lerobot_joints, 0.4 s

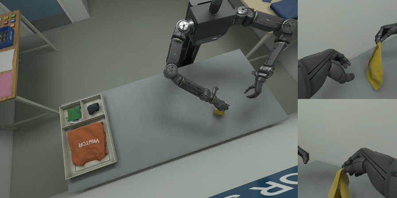R joints 69 34 -89 83 55 -6 67, 629 -4 209, 9 76 -65, 94 16 31, 0, tips 12 34 106, 19 43 106, 3 42 107, -11 38 102, -23 40 92. L joints 90 58 -117 99 51 -6 74, 581 185 192, 11 -55 -82, -97 14 -22, 24, tips 13 -21 104, 18 -58 106, 3 -58 105, -10 -58 102, -23 -59 92. Torso joints 797. Base. Camera 805 -571 1187, -36 2 -93, 23 97 -7
{"right_j1.pos": 69.0, "right_j2.pos": 34.4, "right_j3.pos": -89.5, "right_j4.pos": 82.6, "right_j5.pos": 55.2, "right_j6.pos": -6.0, "right_j7.pos": 66.8, "right_grip.pos": 0, "right_thumb_x.pos": 11.6, "right_thumb_y.pos": 34.4, "right_thumb_z.pos": 105.7, "right_index_x.pos": 19.5, "right_index_y.pos": 42.9, "right_index_z.pos": 105.8, "right_middle_x.pos": 3.0, "right_middle_y.pos": 42.5, "right_middle_z.pos": 106.8, "right_ring_x.pos": -10.7, "right_ring_y.pos": 37.8, "right_ring_z.pos": 102.3, "right_little_x.pos": -22.8, "right_little_y.pos": 39.6, "right_little_z.pos": 92.1, "left_j1.pos": 89.8, "left_j2.pos": 58.0, "left_j3.pos": -116.7, "left_j4.pos": 98.9, "left_j5.pos": 50.8, "left_j6.pos": -6.2, "left_j7.pos": 74.1, "left_grip.pos": 30, "left_thumb_x.pos": 12.8, "left_thumb_y.pos": -21.0, "left_thumb_z.pos": 104.2, "left_index_x.pos": 17.8, "left_index_y.pos": -57.9, "left_index_z.pos": 105.5, "left_middle_x.pos": 3.4, "left_middle_y.pos": -58.0, "left_middle_z.pos": 104.8, "left_ring_x.pos": -10.5, "left_ring_y.pos": -57.7, "left_ring_z.pos": 102.4, "left_little_x.pos": -23.1, "left_little_y.pos": -59.3, "left_little_z.pos": 92.1, "t1.pos": 797.1, "forward.pos": 0.0, "left.pos": 0.0, "turn_left.pos": 0.0}

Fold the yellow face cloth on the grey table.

{"right_j1.pos": 68.6, "right_j2.pos": 42.0, "right_j3.pos": -76.8, "right_j4.pos": 102.4, "right_j5.pos": 44.7, "right_j6.pos": -28.6, "right_j7.pos": 71.7, "right_grip.pos": 0, "right_thumb_x.pos": 14.0, "right_thumb_y.pos": 52.7, "right_thumb_z.pos": 100.0, "right_index_x.pos": 17.2, "right_index_y.pos": 33.5, "right_index_z.pos": 102.2, "right_middle_x.pos": 3.7, "right_middle_y.pos": 36.5, "right_middle_z.pos": 103.9, "right_ring_x.pos": -10.7, "right_ring_y.pos": 37.7, "right_ring_z.pos": 102.3, "right_little_x.pos": -22.8, "right_little_y.pos": 39.6, "right_little_z.pos": 92.1, "left_j1.pos": 104.9, "left_j2.pos": 57.7, "left_j3.pos": -143.9, "left_j4.pos": 97.4, "left_j5.pos": 48.7, "left_j6.pos": 19.7, "left_j7.pos": 90.3, "left_grip.pos": 31, "left_thumb_x.pos": 12.6, "left_thumb_y.pos": -21.0, "left_thumb_z.pos": 104.2, "left_index_x.pos": 17.5, "left_index_y.pos": -58.7, "left_index_z.pos": 105.1, "left_middle_x.pos": 3.4, "left_middle_y.pos": -58.1, "left_middle_z.pos": 104.9, "left_ring_x.pos": -10.9, "left_ring_y.pos": -57.2, "left_ring_z.pos": 102.8, "left_little_x.pos": -23.7, "left_little_y.pos": -58.8, "left_little_z.pos": 91.8, "t1.pos": 797.9, "forward.pos": 0.1, "left.pos": 0.0, "turn_left.pos": 0.0}
